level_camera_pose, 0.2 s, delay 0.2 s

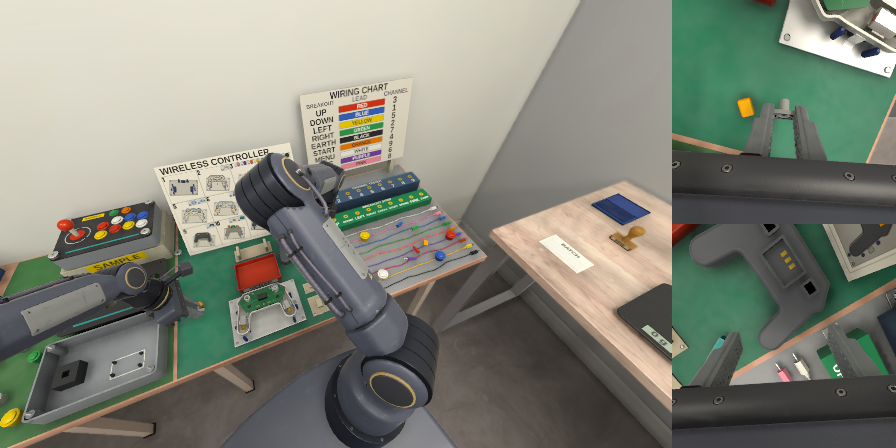R -63 643 550, -20 98 2, 8 0 100, 82. L -376 664 277, 22 96 15, 56 0 -83, 19. Base. Camera 1527, 0 75 66, 100 0 0
R484661387480598502508500600082 L406666319522596515556500417019 B500500500

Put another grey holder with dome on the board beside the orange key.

R485661391491600498479500598082 L411664321511599504531500405013
